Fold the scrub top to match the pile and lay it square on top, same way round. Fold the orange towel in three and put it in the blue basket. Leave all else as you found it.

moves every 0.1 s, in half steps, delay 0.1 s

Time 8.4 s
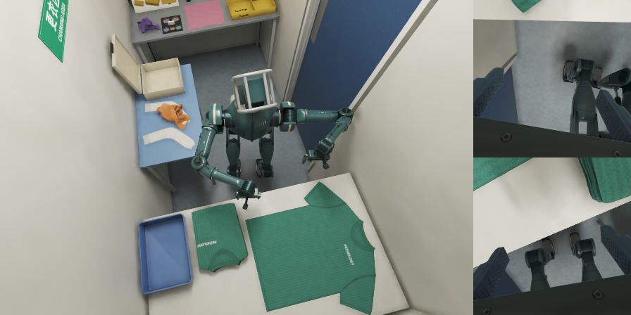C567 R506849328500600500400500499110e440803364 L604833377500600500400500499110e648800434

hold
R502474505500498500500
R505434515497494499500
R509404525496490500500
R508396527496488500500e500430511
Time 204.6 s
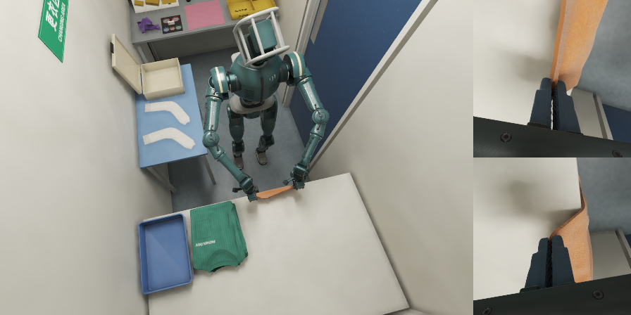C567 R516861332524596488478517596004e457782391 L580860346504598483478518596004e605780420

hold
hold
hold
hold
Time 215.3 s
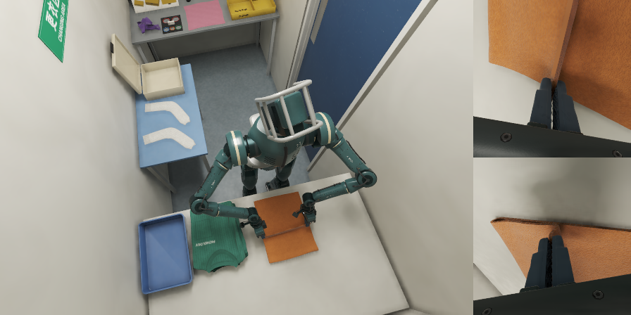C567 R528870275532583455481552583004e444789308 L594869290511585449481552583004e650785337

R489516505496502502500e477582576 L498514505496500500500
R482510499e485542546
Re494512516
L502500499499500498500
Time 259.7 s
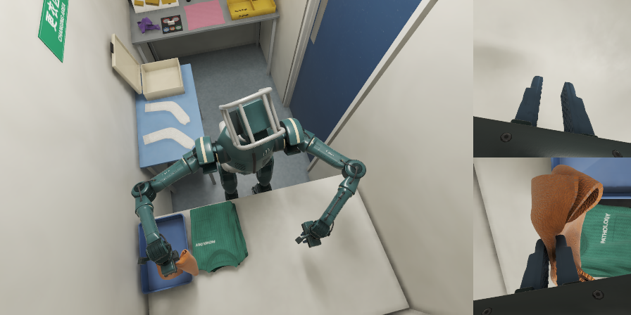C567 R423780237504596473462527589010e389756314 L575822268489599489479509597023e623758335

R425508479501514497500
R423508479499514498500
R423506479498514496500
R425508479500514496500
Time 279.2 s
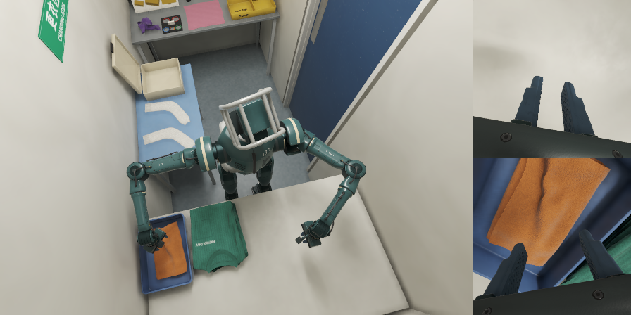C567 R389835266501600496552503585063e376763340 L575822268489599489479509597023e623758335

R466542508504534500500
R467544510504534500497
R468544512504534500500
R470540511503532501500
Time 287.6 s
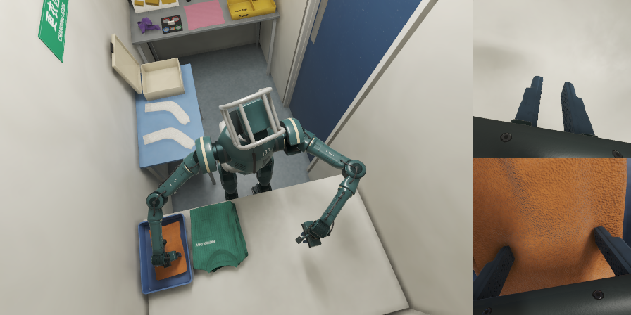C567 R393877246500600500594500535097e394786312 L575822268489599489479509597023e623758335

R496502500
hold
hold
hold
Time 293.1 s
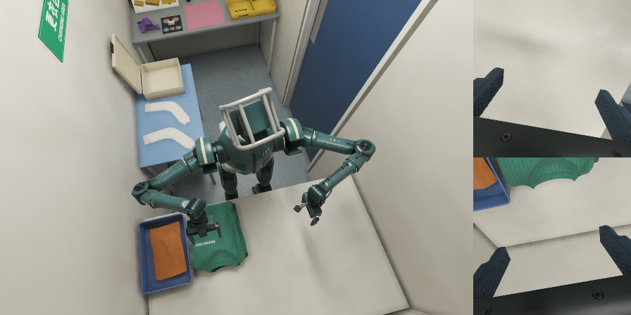C567 R459776265510589456597501524108e389758314 L579803297505598480479521596110e634749356

done
